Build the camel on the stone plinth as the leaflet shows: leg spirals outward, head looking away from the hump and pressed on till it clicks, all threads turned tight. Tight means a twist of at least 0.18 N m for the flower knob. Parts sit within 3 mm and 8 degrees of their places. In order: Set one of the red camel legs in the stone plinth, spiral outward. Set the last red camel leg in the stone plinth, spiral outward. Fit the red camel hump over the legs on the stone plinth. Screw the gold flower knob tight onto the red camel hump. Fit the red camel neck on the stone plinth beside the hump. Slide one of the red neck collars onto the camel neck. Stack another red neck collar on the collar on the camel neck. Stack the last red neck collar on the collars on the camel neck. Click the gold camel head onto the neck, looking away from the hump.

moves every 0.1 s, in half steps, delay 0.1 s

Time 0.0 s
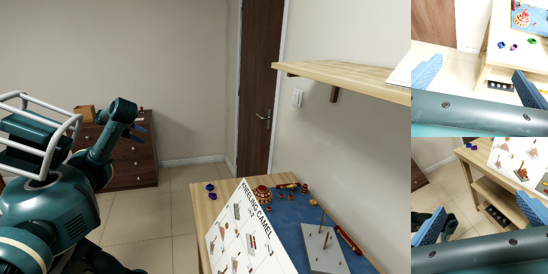C525 R449638323536540584593495463110e375669275 L423616509582555515516502401110e426562448

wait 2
B500502500
B501504500
B501506500
B501508500
B501510500
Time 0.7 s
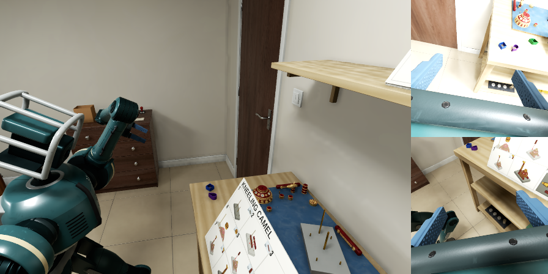C525 R449639325536540584593495463110e376669277 L423616511582555515516502401110e426562450

B501512500
B502514499
B502516499
B502517500
B502519500
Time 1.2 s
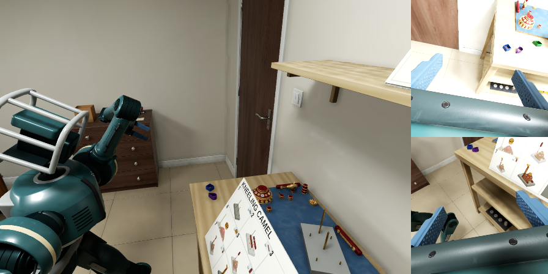C525 R450638333536540584593495462110e376669285 L424616519582555515516502401110e427562458

B503521500
B503523499
B503524499
B503525499
B503527500
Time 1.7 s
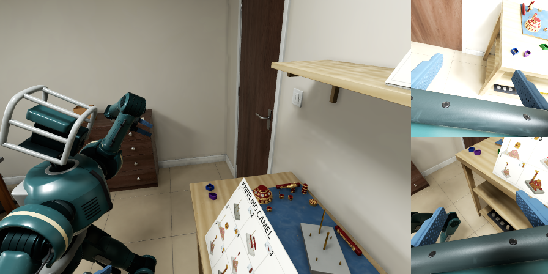C525 R452638345537540584592495462110e378669297 L426616531582555515516502401110e429562470

B503529500
B504530499
B504531499
B504532499
B504534500
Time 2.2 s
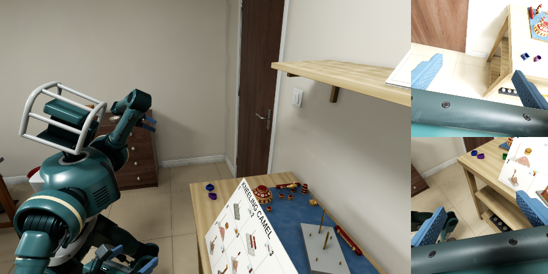C525 R454639362537540584592495462110e380669314 L429616548582555514516502401110e431562487

B505535500
B505536499
B504537499
B504537499
B505538499
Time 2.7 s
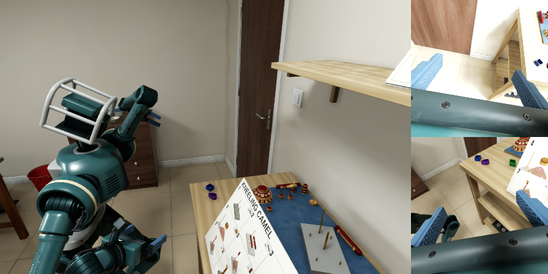C525 R456638381537540584592495462110e382669334 L431616568582555514516502401110e434562506

B505539499
B505540499
B505540499
B505540499
B505540499
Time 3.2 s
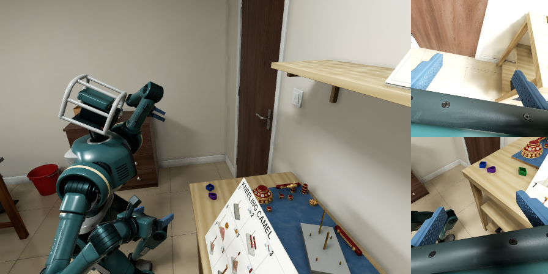C525 R459638402537540584592495461110e385669355 L435616589582555514515502401110e437562528

B505541500
B505541500
B505541499
B505540499
B505540499
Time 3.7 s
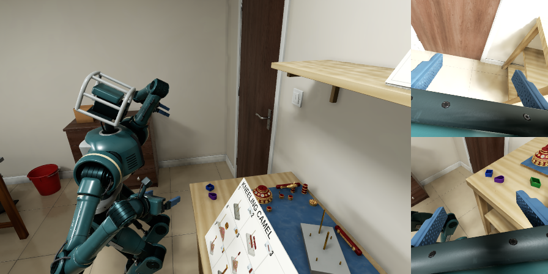C525 R462638424537540584592495461110e388669377 L438616611582555514515502401110e440562550

B505540499
B505540499
B505539499
B505539499
B505538499
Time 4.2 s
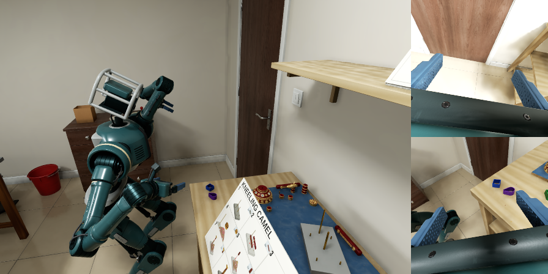C525 R465638446538540584592495461110e390669399 L442616632582555513515502401110e444562571

B504537499
B504536500
B504536500
B505535499
B505533499
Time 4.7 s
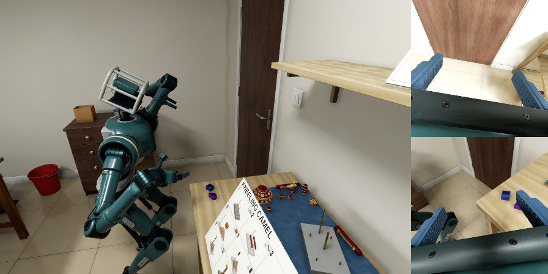C525 R468638465538540584592495461110e393669418 L445616652582555513514502401110e447562591

B504532499
B503531499
B503530499
B504528500
B504526500
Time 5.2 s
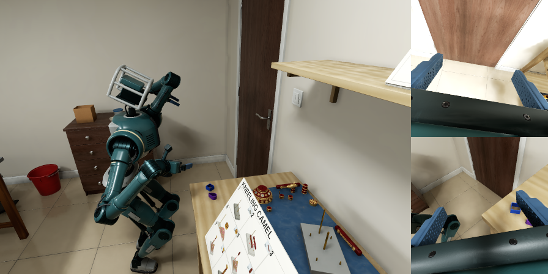C525 R470638482538540583592495460110e395669435 L448616668583555513514502401110e449562607

B503525500
B503524499
B503522499
B502520500
B502518500
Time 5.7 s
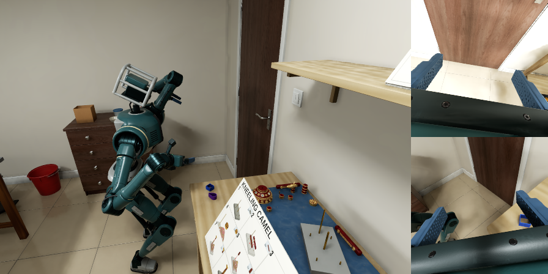C525 R472639494538540583592495460110e397669447 L450616680582555513514502401110e451562619

B502516500
B502515499
B502513499
B501511500
B501509500
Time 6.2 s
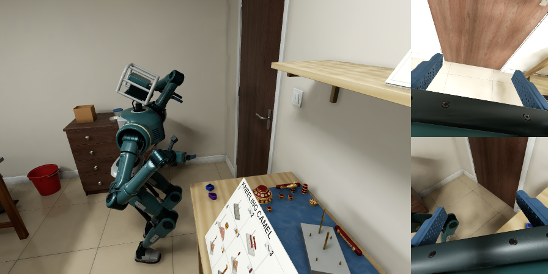C525 R473638501538540583592495460110e398669455 L451616688583555513514502401110e453562627

B501507500
B501505500
B500503500
hold
hold
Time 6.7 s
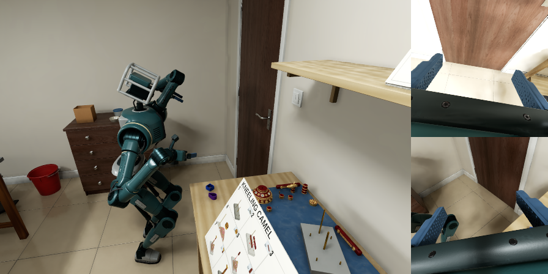C525 R473638504538540583592495460110e398669457 L452616690583555513514502401110e453562629

hold
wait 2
E493501
E473503
E443507
E410511
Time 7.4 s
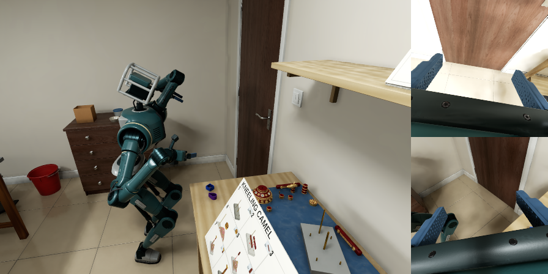C525 R473638504538540583592495460110e398669457 L452616690583555513514502401110e453562629

E381514
E361516
E351517
E353517
E365516
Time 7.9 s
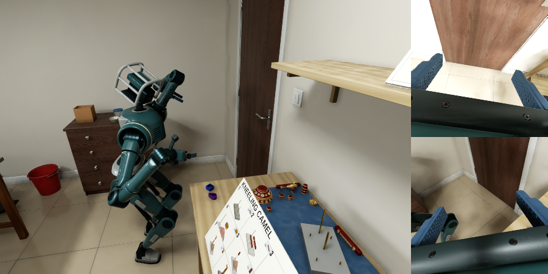C525 R473638504538540583592495460110e398669457 L452616690583555513514502401110e453562629

E389513
E420509
hold
hold
hold
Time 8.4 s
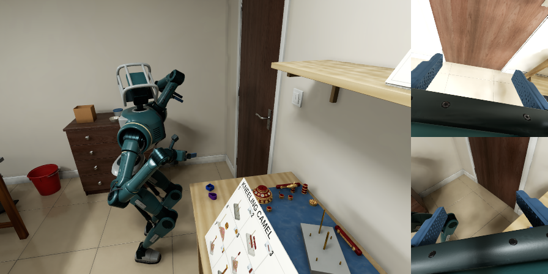C525 R473638504538540583592495460110e398669457 L452616690583555513514502401110e453562629

hold
hold
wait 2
R500498500 L500498500
R500492500e500492500 L500492500e500492500
R500482500e500480500 L500482500e500480500
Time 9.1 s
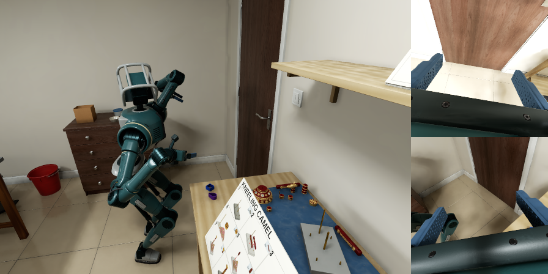C525 R473638504538540583592495460110e398668457 L452615690583555513514502401110e453562629

R500470500e499468502 L500470500e500468500
R500460500e500460500 L500460500e500460500
R500450500e503452497 L500450500e499458497
R500448500e504452495 L500448500e500458496
R500454500e503456499 L500454500e499458497
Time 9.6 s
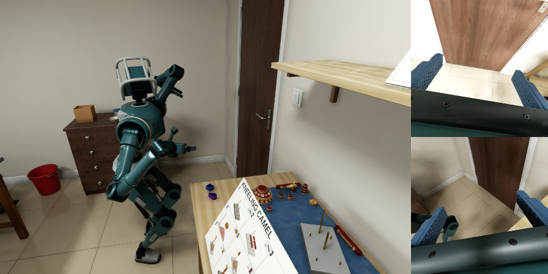C525 R473626504538540583592495460110e399657457 L452604690583555513514502401110e453551628

R500458500e500460500 L500460500e500458500
R500460500e500460500 L500460500e500458500
R500458500e500458500 L500458500e500458500
R500458500e500458500 L500458500e500458500
R500458500e500458500 L500458500e500458500
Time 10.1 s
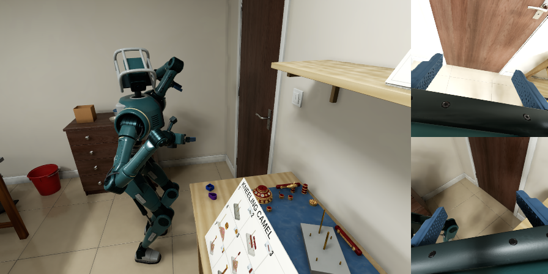C525 R473615504538540583592495460110e399646457 L452592690583555513514502401110e453540628

R500460500e500460500 L500458500e500460500
R500460500e500460500 L500460500e500460500
R500460500e500460500 L500460500e500460500
R500460500e500460500 L500460500e500460500
R500462500e499460502 L500462500e499460502
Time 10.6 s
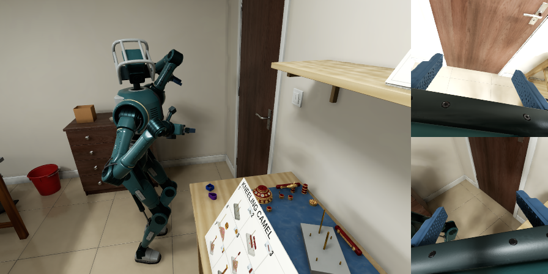C525 R473603504538540583592495460110e399635456 L452581690583555513514502401110e453529628

R500460500e500460500 L500460500e499458502
R500462500e499460502 L500462500e501458503
R500468500e496464505 L500468500e502458505
R500478500e495474506 L500480500e501468507
L500490500
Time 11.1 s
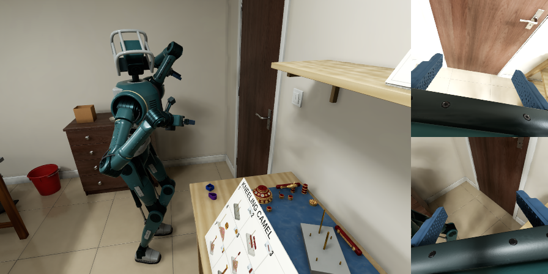C525 R473594504539540583592495460110e398625457 L452572690583555513514502401110e453518629

hold
hold
hold
hold
R499512484496510505460
R496528465491522509460
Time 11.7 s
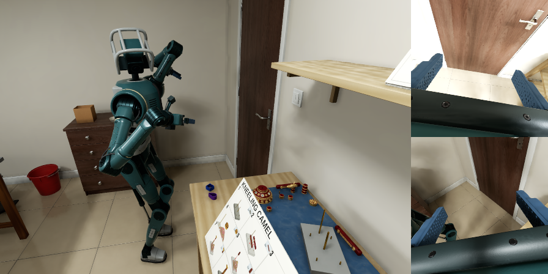C525 R473595503539540583591495459109e397625458 L452572690583555513514502401110e453518629

R491546448489534515460
R491558432485544519460
R488568420482550525460
R485574412479554526460
R478576409480556528460
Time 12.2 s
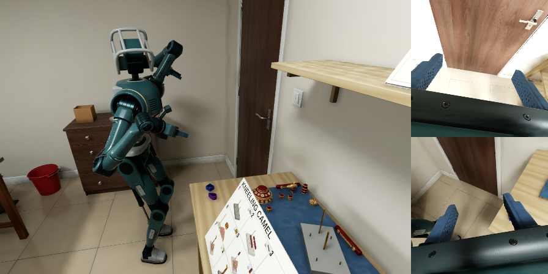C525 R470609486557558558570502428063e384630464 L452572690583555513514502401110e453518629

R468576411482558529465
R457578417484558530500
R445578422487558529500
R434578428491558529500
R427576434493556530500
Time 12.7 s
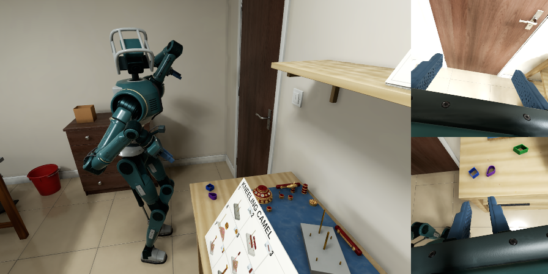C525 R458630463558580515522503402024e368632475 L452572690583555513514502401110e453518629

R431566444497548527500
R442552458497538521500
R460536471498526514500
R475522482498516510500
R488510492499508506500
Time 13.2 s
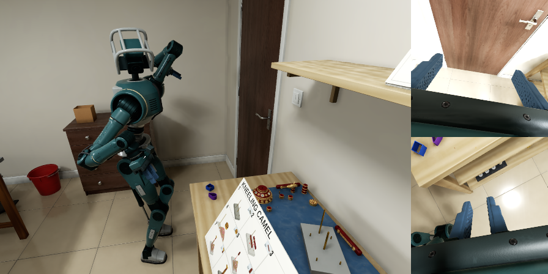C525 R443645451543590494486501401024e360632482 L452572690583555513514502401110e453518629

R496504498
R500500500500500500500
hold
hold
B504500501
B511499503
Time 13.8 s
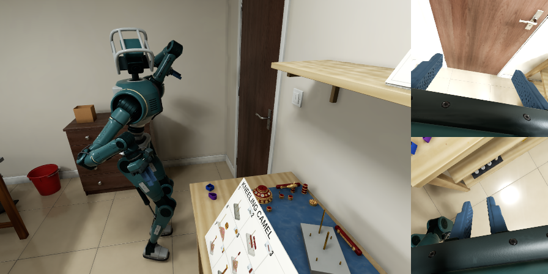C525 R442646450542591493483500401024e360631482 L452572690583555513514502401110e453518629

B520499505
B528499507
B535499509
B542498511
B549498513
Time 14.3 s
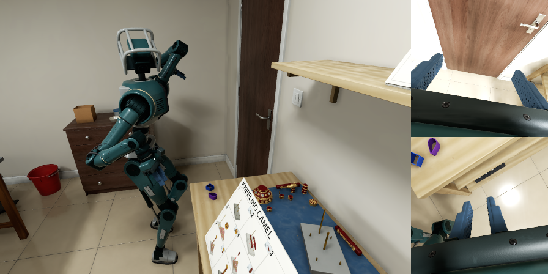C525 R459646451542591494486500401024e379631480 L463572691582555515516502401110e468518630

B554498515
B559498516
B563498516
B567498517
B569498518
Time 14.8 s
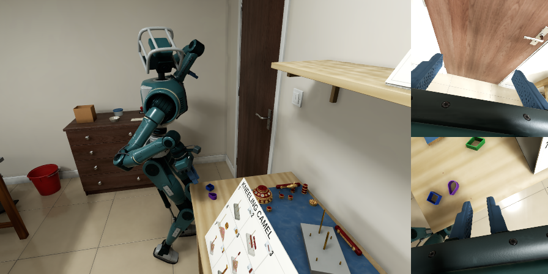C525 R498646453542591497492500400024e417631478 L488572693581555519522502402110e497518633

B571498519
B571498519
B570498519
B569498518
B567498518
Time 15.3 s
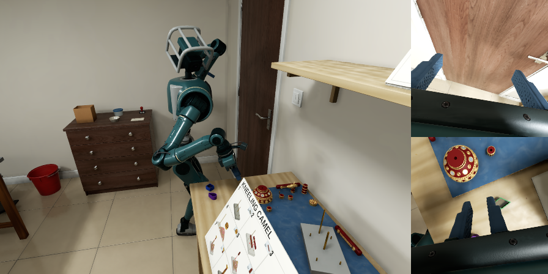C525 R545646459542591500499500400024e463631478 L518572698580555525529502404110e532518638

B564498517
B560498516
B555499514
B549499513
B543498511
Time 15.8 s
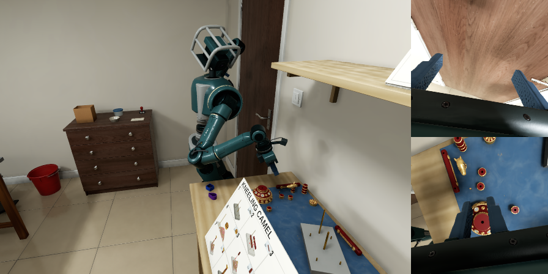C525 R585646467542591502505500400024e500631481 L543572704578555530535502406110e559518645

B536498510
B529499508
B521499506
B513499503
hold
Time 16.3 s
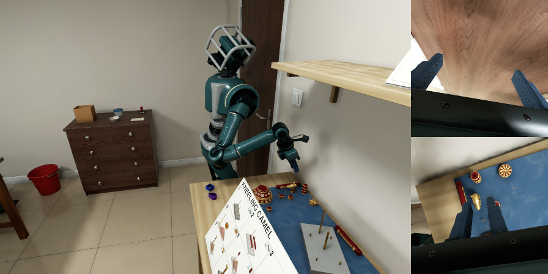C525 R605646472542591503508500400024e517631483 L556572707577555532537502407110e572518648

hold
hold
hold
hold
hold
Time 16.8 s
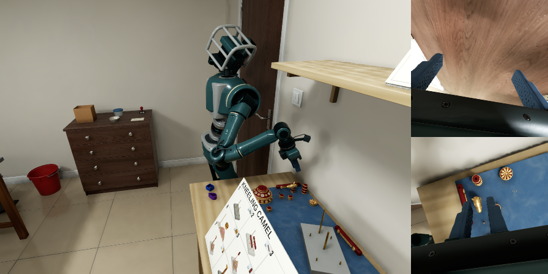C525 R605646472542591503508500400024e517631483 L556572707577555532537502407110e572518648

B508497499
B518492499
B522490498
B516492499
hold
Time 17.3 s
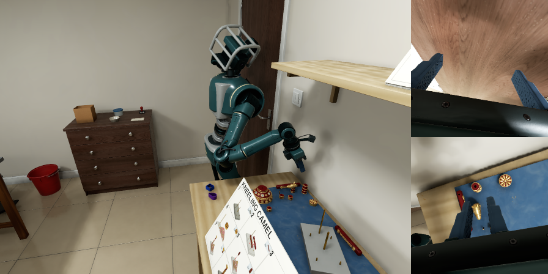C525 R612646470542591503507500400024e525631481 L565572705577555532537502407110e580518646

hold
hold
hold
hold
hold
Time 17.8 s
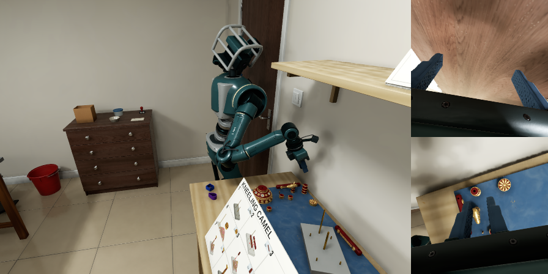C525 R612646470542591503507500400024e525631481 L565572705577555532537502407110e580518646

R498502503499500502500
R490518513500498510500
R483538525499496520500
R473560540496496530500
R465572551495494539500
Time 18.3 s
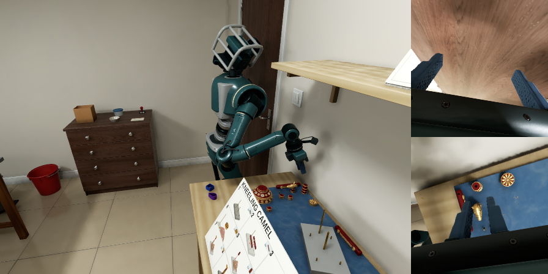C525 R610651474532595503509500400024e524630480 L564572705577555532537502407110e580518646

R463572550495494539500
R467562542496494535500
R475546531497496526500
R485528522499498517500e516490482
R494512511e508490486
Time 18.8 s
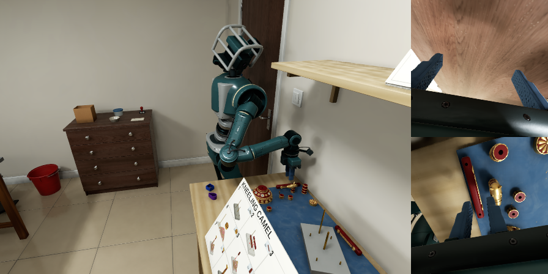C525 R602667485503600500514500401024e528627475 L564572705577555532537502407110e580518646

R498504503500500503500
hold
hold
R497516500
R492532501
